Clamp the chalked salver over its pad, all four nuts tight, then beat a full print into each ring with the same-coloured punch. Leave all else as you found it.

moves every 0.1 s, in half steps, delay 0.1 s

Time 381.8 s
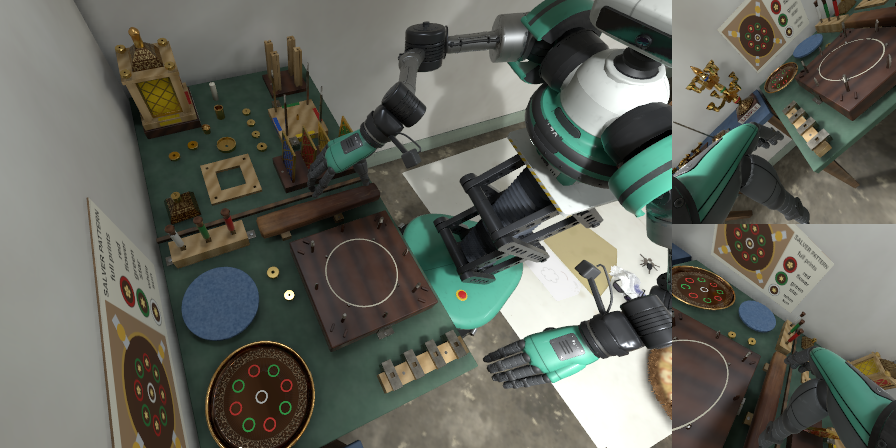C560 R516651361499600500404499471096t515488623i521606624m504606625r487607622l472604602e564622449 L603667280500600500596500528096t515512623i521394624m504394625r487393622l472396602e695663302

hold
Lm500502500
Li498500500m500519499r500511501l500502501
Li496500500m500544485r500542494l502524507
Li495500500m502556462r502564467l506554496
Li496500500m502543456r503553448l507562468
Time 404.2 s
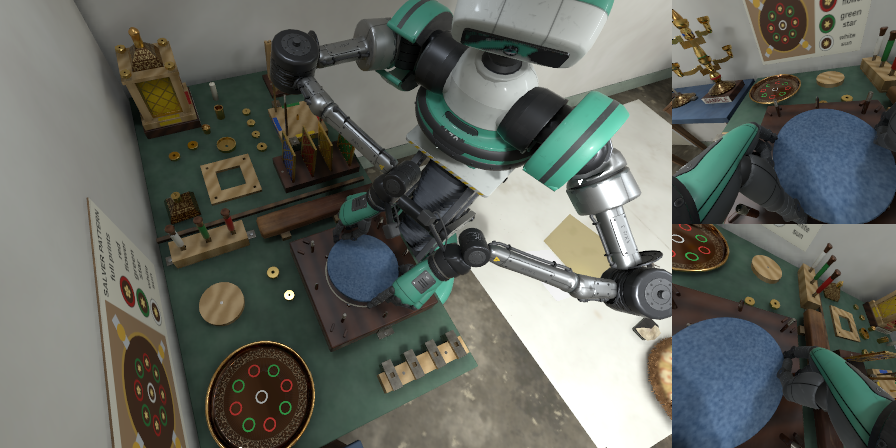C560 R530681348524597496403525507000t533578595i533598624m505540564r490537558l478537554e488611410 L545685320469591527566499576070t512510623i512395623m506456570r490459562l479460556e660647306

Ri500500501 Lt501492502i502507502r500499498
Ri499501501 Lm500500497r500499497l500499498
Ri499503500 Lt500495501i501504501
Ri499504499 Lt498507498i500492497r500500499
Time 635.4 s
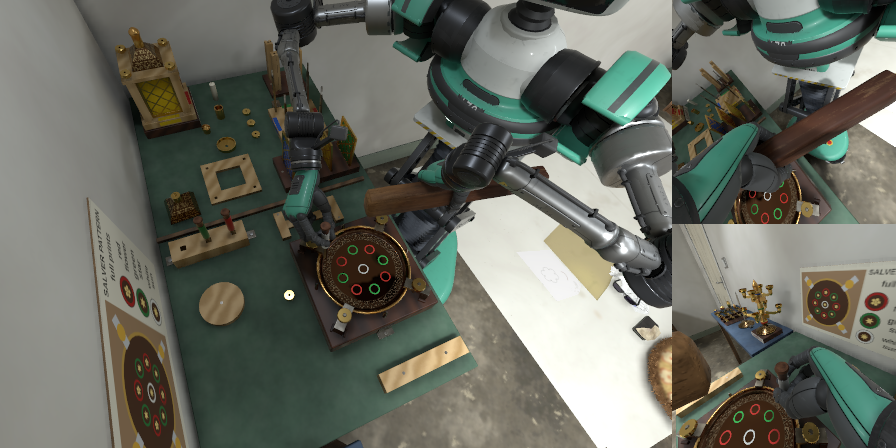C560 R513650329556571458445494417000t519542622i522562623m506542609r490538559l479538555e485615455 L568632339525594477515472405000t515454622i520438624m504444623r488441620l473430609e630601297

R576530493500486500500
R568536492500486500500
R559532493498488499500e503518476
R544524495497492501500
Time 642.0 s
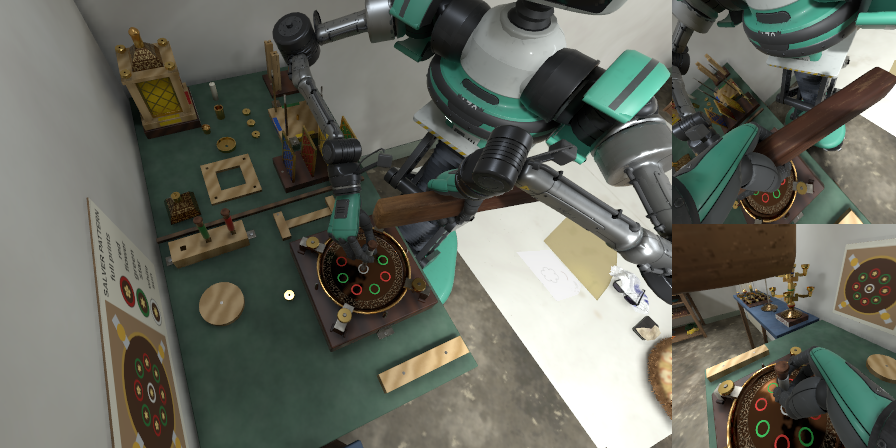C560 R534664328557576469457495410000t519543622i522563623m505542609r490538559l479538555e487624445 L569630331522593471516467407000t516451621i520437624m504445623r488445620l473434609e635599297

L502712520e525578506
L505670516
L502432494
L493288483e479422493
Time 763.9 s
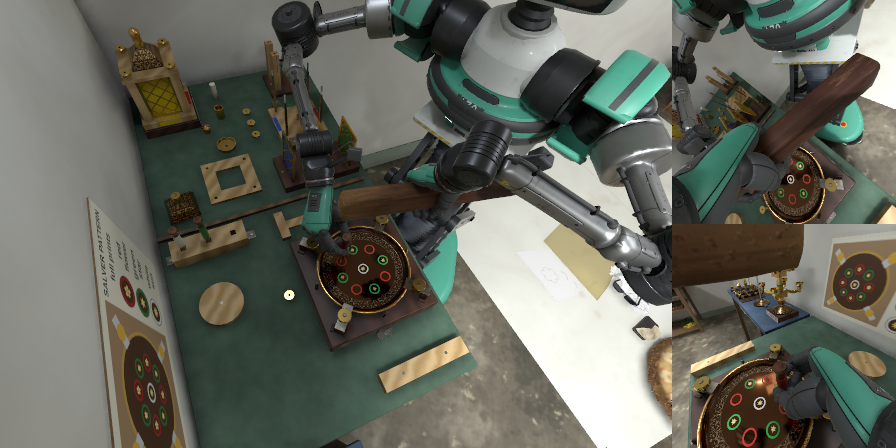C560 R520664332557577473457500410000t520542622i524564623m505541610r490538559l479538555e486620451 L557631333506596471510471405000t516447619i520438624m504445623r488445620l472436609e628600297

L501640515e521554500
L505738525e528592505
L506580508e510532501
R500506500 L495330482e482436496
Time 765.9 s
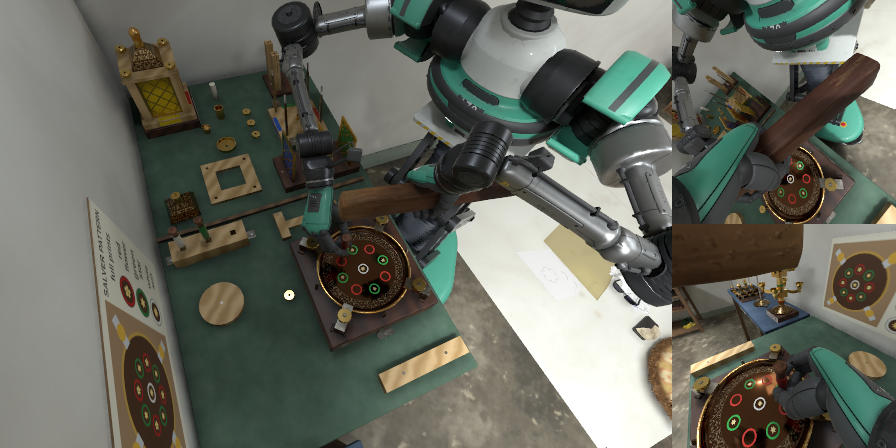C560 R520664332557577473457500410000t520543622i524564623m505541610r490538559l479538555e486620451 L557631333506596471510471405000t517447619i520438624m504445623r488445620l472436609e628600297

L505738525e530592505
L506582508e515532500
L495330482e482434496
L493292483e476420497
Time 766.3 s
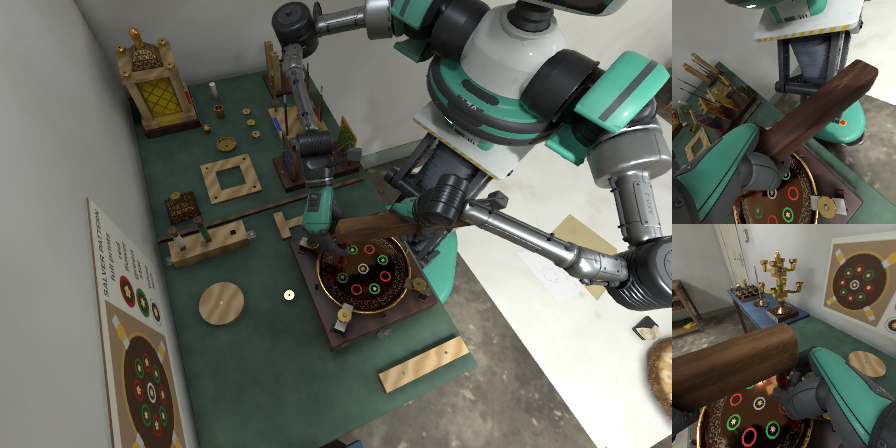C560 R520664332557577473457500410000t520543622i524564623m505541610r490538559l479538555e486621451 L558657336507596472510471405000t517447619i520438624m504445623r488445620l473437609e631610298

L501404498
hold
hold
hold
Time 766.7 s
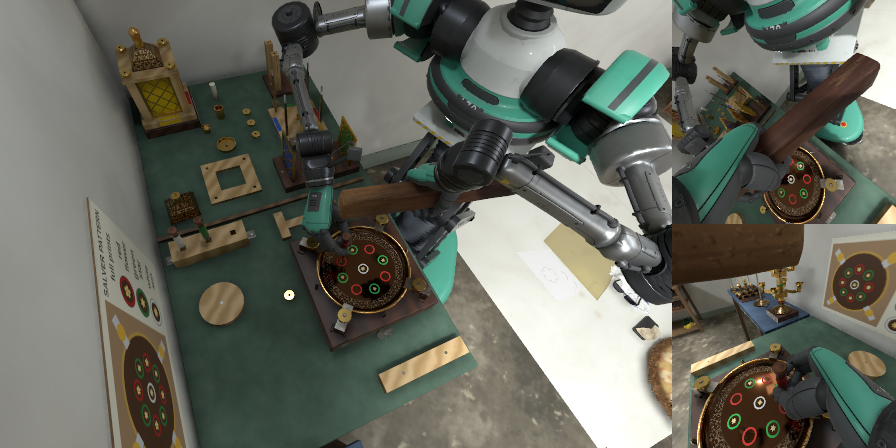C560 R520664333557577473457500410000t520543622i524564623m505541610r490538559l479538555e486621451 L557631333506596471510471405000t517447619i520438624m504445623r488445620l472436609e628600297

hold
L501642515e518554502
L507740525e530592505
L508582509e512534502
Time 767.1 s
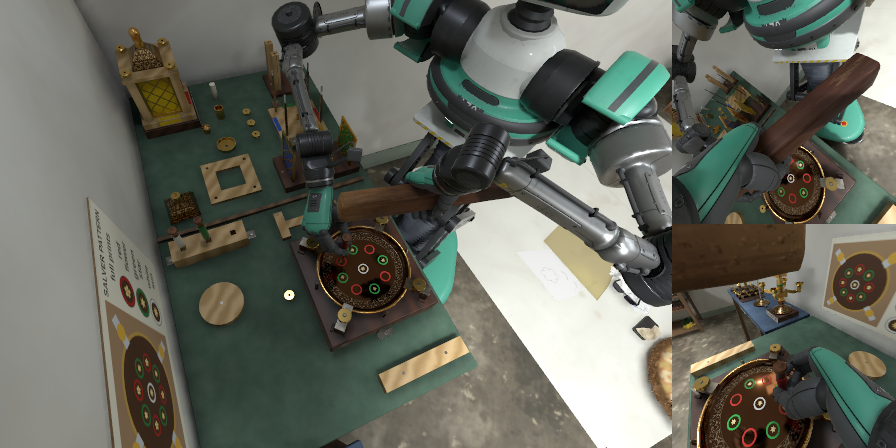C560 R520664332557577473457500410000t520543622i524564623m505541610r490538559l479538555e486620451 L556639334506596471511470405000t516447619i520438624m504445623r488445620l472436609e629603297

R500508500 L497330484e482436496
L492292485e480420496
R501506504 L501406498
hold
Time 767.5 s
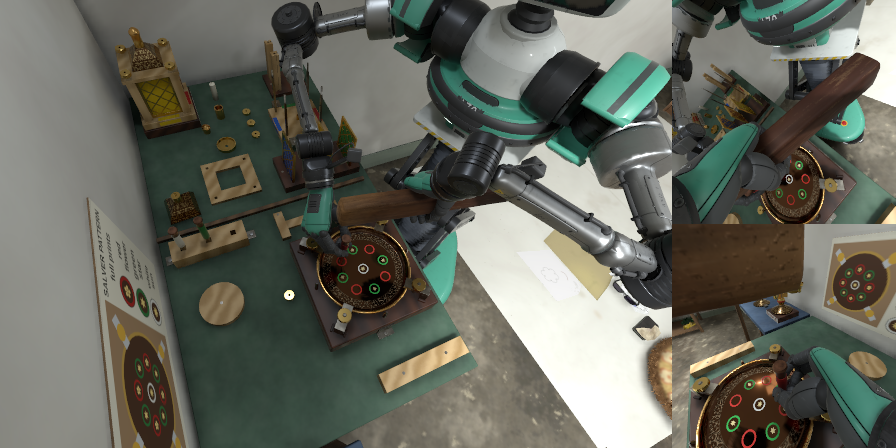C560 R520664332557577473457500410000t520543622i524564623m505541610r490538559l479538555e486620451 L557635333506596471511471405000t517447619i520438624m504445623r488445620l472436609e629600297

hold
hold
L499496502
L499574510
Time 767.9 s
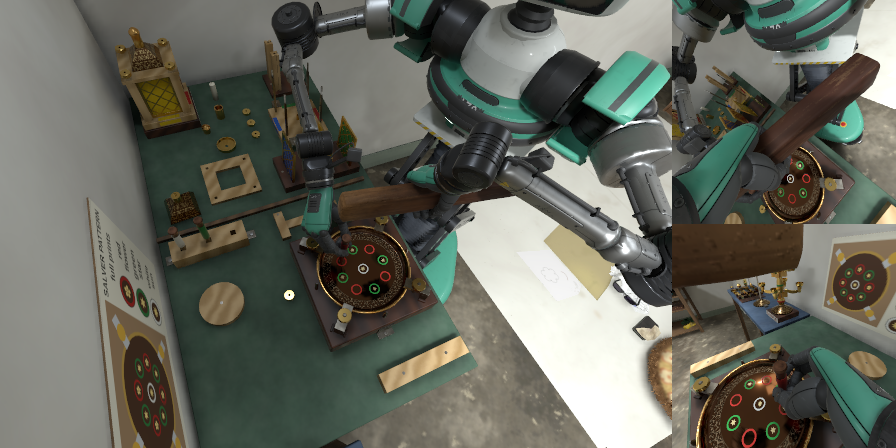C560 R520664332557577473457500410000t520543622i524564623m505541610r490538559l479538555e486620451 L557631333506596471510471405000t517447619i520438624m504445623r488445620l472436609e628600297

L503712522e526582504
L507670517
L502432492
L492286479e478418495
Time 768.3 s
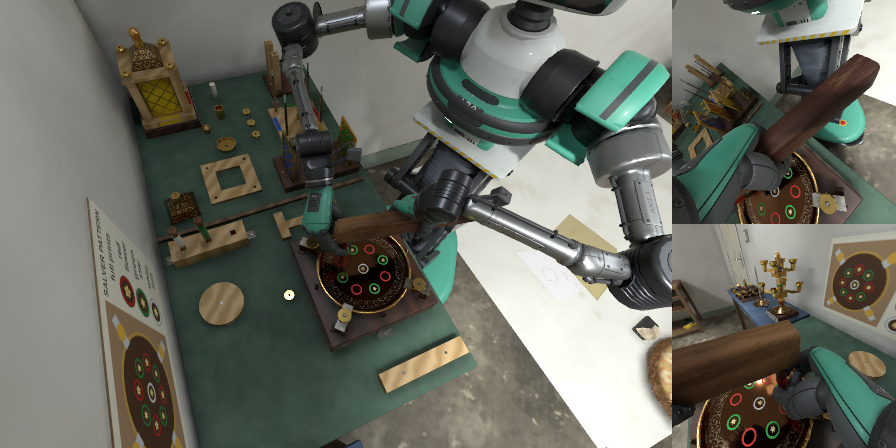C560 R520664332557577473457500410000t520543622i524564623m505541610r490538559l479538555e486621451 L558658336507596472510471405000t517447619i520438624m504445623r488445620l472437609e631611298

L497346491
L502456501
hold
hold
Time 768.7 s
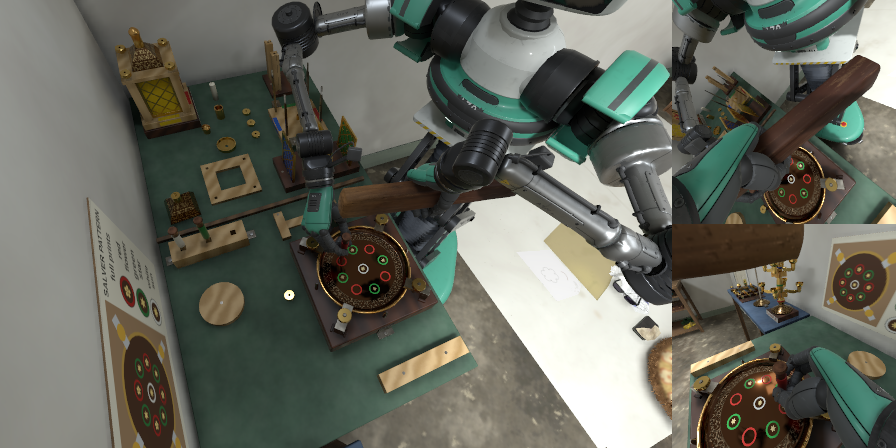C560 R520664332557577473457500410000t520543622i524564623m505542610r490538559l479538555e486621451 L557631333506596471510471405000t517447619i520438624m504445623r488445620l472437609e628600297

hold
L501640515
L505738525e527592507
L506582508e512530502
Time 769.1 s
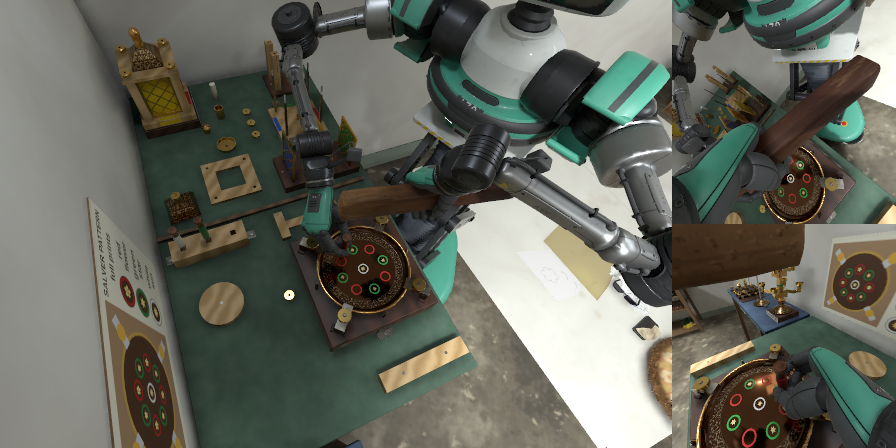C560 R520664332557577473457500410000t520543622i524564623m505542610r490538559l479538555e486620451 L556639334506596471511471405000t517447619i520438624m504445623r488445620l472437609e629604297

L495330482e482432496
L493292483e476420497
L501406498
L502488501
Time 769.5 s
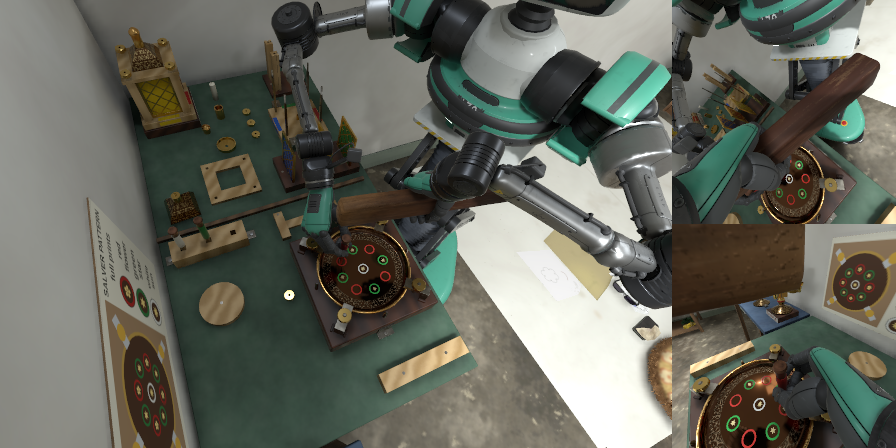C560 R520664332557577473457500410000t520543622i524564623m505542610r490538559l479538555e486620451 L557632333505596471511471405000t517447619i520438624m504445623r488445620l472436609e628600297

L501498498
L500520500
L502640513e518554502
L505728525e527588507
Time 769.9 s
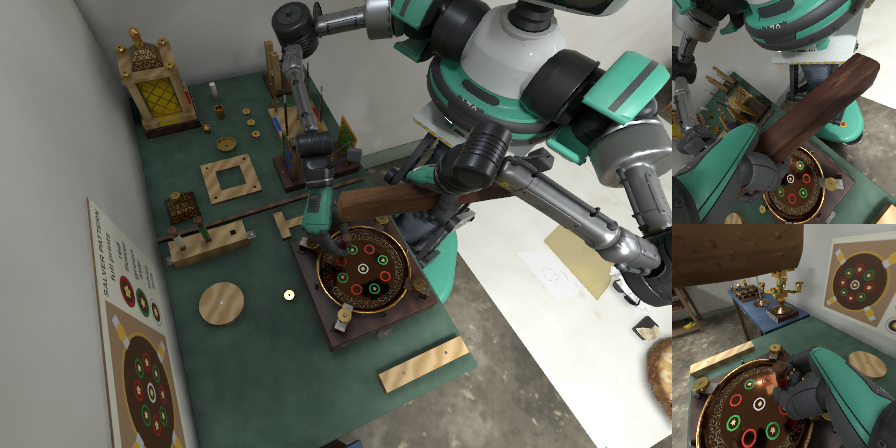C560 R520664332557577473457500410000t520543622i524564623m505542610r490538559l479538555e486620451 L557631333506596471510471405000t517447619i520438624m504445623r488445620l472436609e628601297

L506566508e510526501
L497330491e480434496
Rt501519491m500497500 L493292515e465420497
Rm500495499 L500404554e468462502
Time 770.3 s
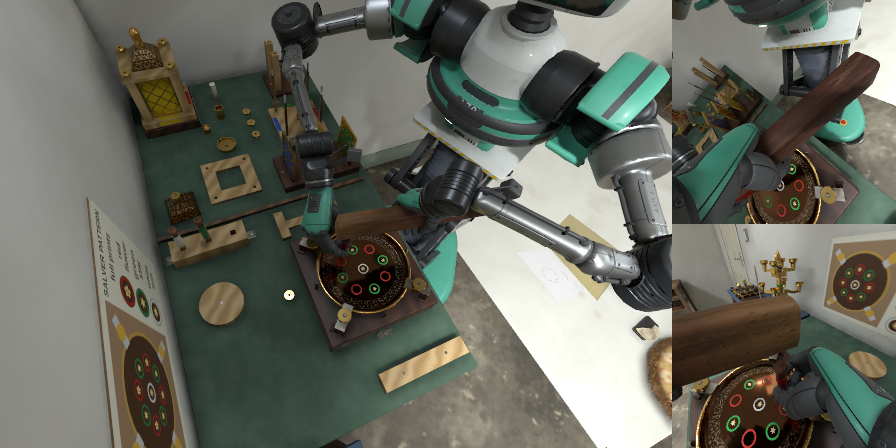C560 R520664332557577473457500410000t520543622i524564623m505541610r490538559l479538555e486621451 L557650334506596471510471405000t517447619i520438624m504445623r488445620l472436609e630605297

Rt500519491m500494499 L501486549e480494502
Rm501495498 L500498519e491498501
Rm501498499 Le500498500
R502506501t499519491m501502500
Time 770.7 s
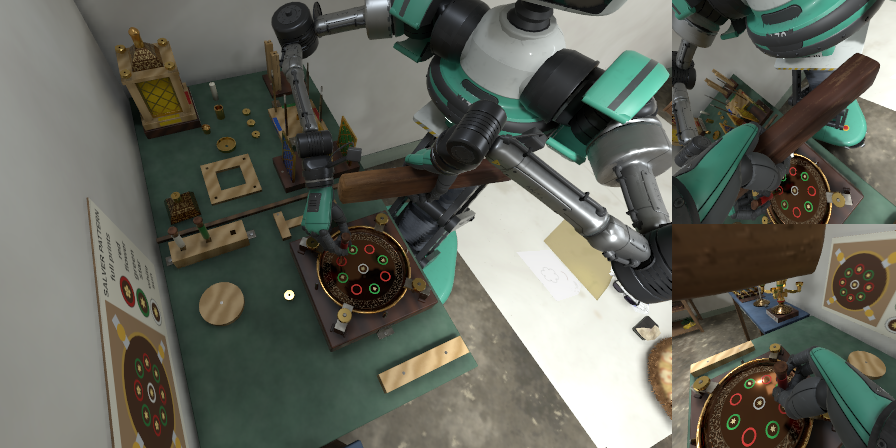C560 R520664332557577473457500410000t521543622i524564623m505536609r490538559l479538555e486621451 L557631342506596471510470405000t517447619i520438624m504445623r488445620l472436609e625600298

R501504503 L501496503
R503494503 L508496507
R509484505 L520496510
R532482517 L538498518502502501500
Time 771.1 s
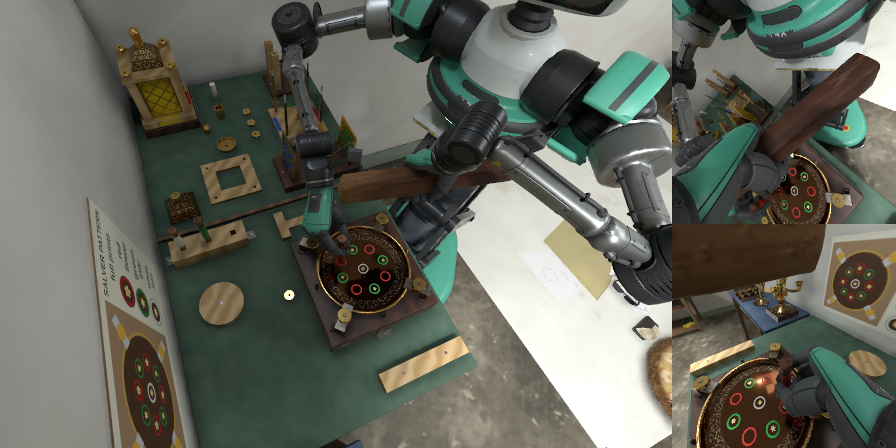C560 R521664332557578473457500410000t521549620i524564623m507536607r490538559l479538555e486621451 L558631342506596471510471405000t517447619i520438624m504445623r488445620l472436609e625600298

R558488529502502501500t501513494m498507505 L554496528503502499500
R574494538m498508506 L565496533
R572496538t501512494m498508506 L563496533501502498500
R552502527t500509495m498508505 L547498525
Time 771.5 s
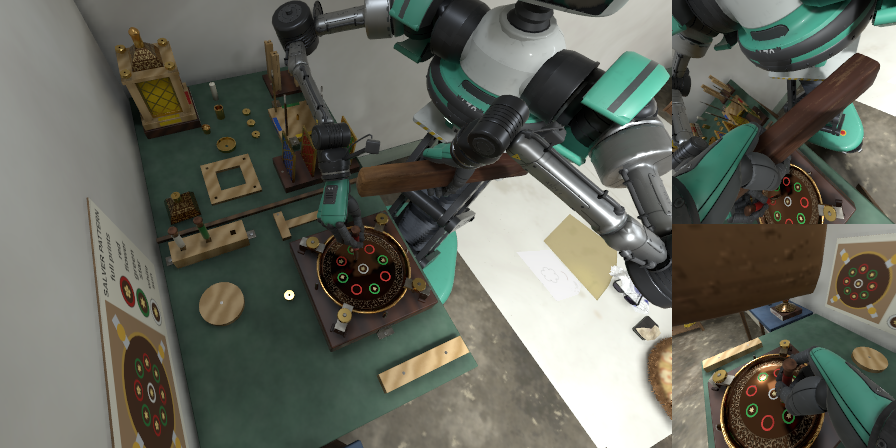C560 R530662337557578473456501410000t521552619i524564623m506540610r490538559l479538555e486621454 L567630346506596472509471405000t517447619i520438624m504445623r488445620l472436609e632600297

R531506516t500507496m499505504 L529498515
R513506506m500503502 L512498508
hold
hold
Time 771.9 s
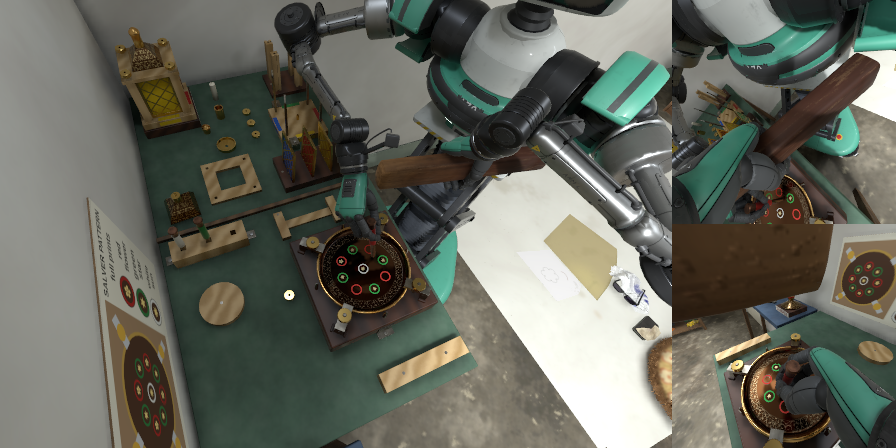C560 R538663342557578473456501410000t522553619i525564623m505543612r490538559l479538555e487623455 L574631350507596472508471405000t517447619i520438624m504445623r488445620l472436609e637600297

Rt499507496m500497498
R502498501t497507496m500496499
Rt496507496
Rt496508496m500502504
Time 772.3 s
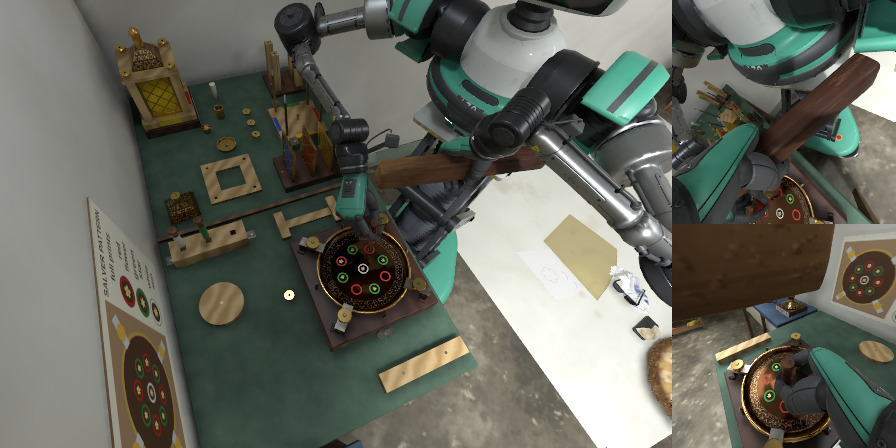C560 R538663342557578473456501410000t523552619i524564623m505537607r490538559l479538555e487623455 L574631350507596472508472404000t517447619i520438624m504445623r488445620l472436609e636600297

Rt496509495m500507507 L501498503
Rm499509508
hold
Rt500508496m500507504
